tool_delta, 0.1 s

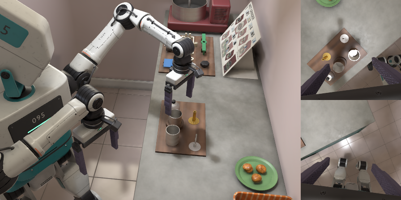R -166 856 685, 0 100 0, -65 0 -76, 128. L 115 880 980, 0 100 0, -65 0 -76, 128. Base. Camera 1122, 0 66 75, 100 0 0

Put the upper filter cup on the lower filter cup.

R500500500 L495507551500500500460 B500500500
